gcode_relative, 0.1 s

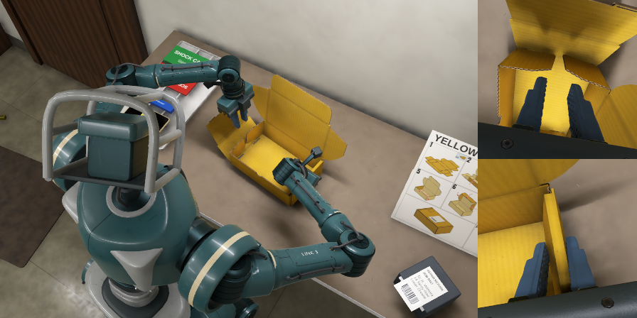R 525 -119 44, 58 -3 -82, 0 -100 3, 20. L 499 135 138, 0 -15 -99, 100 -1 0, 24. Base. Camera -171 -498 1366, 38 37 -84, 65 -76 -4

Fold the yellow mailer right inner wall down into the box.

T1 G91 G1 X0.9 Y1.1 Z2.9 A0.6 B0.2 C-0.2 S10.9
